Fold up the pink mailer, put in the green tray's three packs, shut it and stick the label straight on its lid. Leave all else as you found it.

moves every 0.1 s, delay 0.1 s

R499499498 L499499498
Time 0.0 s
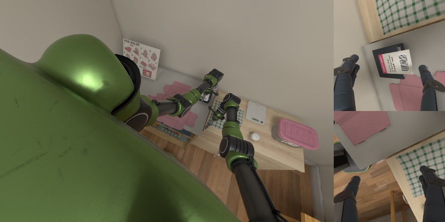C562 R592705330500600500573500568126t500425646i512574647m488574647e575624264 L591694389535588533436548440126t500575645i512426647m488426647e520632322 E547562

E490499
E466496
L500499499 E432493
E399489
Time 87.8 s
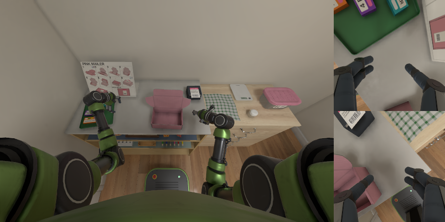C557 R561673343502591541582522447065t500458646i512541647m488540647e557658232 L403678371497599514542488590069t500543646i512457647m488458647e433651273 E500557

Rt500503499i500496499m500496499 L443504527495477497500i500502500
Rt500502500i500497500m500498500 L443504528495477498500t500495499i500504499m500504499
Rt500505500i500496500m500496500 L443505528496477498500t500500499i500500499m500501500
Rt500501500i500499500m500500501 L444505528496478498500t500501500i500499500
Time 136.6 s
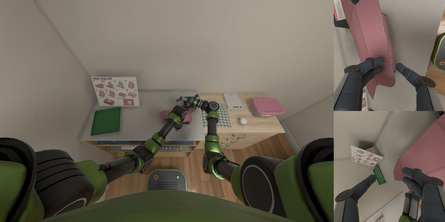C557 R530677376431562536557578474058t500462646i512537647m488537647e563655265 L524708348503590544494544410027t500523645i512479646m488479647e471650271 E500557

R541486489508502502500 L501483501504493500500
R558484484511503503500 L501477503506491500500i500501500
R563490481513504503500 L501476505507491501500
R563501479514504503500 L500476507508491501500
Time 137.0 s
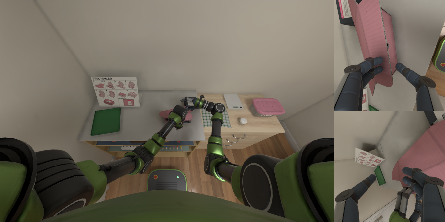C557 R541673373430558542555581479058t500462646i512537647m488537647e565655262 L524704349500588547500547412027t500523645i512478647m488479647e471651270 E500557

R561512478514504503500 L499477508508491501500
R559520478515504503500 L500477505510491501500
R558524478515505503500 L502478500511490501500
R558525478515505503500 L505484489512489501500
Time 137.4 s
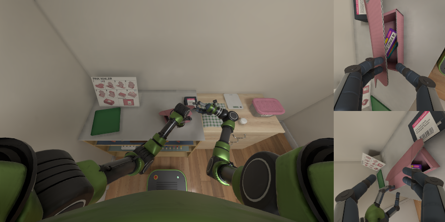C557 R562676367431547554551586490058t500462646i512537647m488537647e568656259 L524696352494583555508555417026t500523645i512479647m488479647e471651270 E500557

R555524478514504502500 L508491479512489501500
R539517483510503501500 L510502470509491501500
L510510469505493501500
L506511477
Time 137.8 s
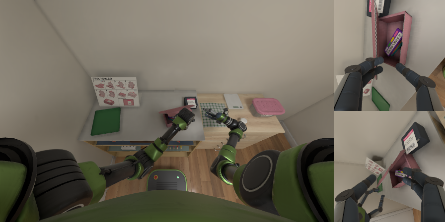C557 R581683360432535565548588502058t500462646i512537647m488537647e574655260 L526692347485575564517566427026t500523645i512479647m488479647e471652264 E500557

L502506488500498500500
L499502496
R499499500
hold
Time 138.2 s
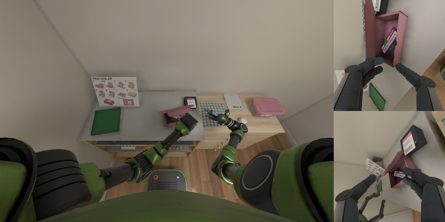C557 R582684360433535566548588503058t500462646i512537647m488537647e574655260 L528695342482574565519567428026t500523645i512479647m488479647e470653261 E500557

hold
R499501506505497485500t500509500i500491500m500491500 L485497499500502499500t500501500i500499500m500499500
R498502513511494470500t500512500i500488500m500488500 L470495499499505498500
R497503519517490458500t500513500i500488500m500488500 L457495500499507497500
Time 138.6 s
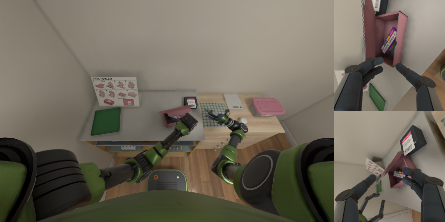C557 R582685360434536565551586504054t500464646i512535647m488535647e574655261 L527695342483574565519567428027t500523645i512479647m488479647e470653261 E500557

R496504519519487455500t500504499i500497499m500496499 L453494500499507497500
R497504519521485456500t500511497i500491498m500491498 L453495501499507497500
R498504519521482457500t500504499i500497499m500497499 L454495502500507497500
R498505519522480459500t500510497i500493498m500493498 L455495505500508497500
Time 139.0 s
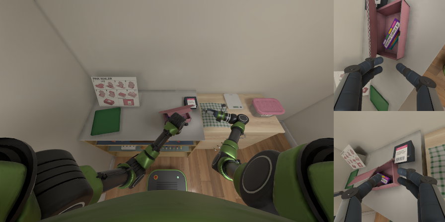C557 R582687367447552567583549527031t500476645i512524646m488524646e576653265 L513693342491576564515565426028t500523645i512478647m488478647e460656255 E500557

R498505519522477460500t500498501i500500501m500501501 L456496509501508497500
R496505519521475462500 L460498516501508497500
R495506518521472463500t500495502 L464501523501507496500
R493506518520470464500 L472503531501507496500
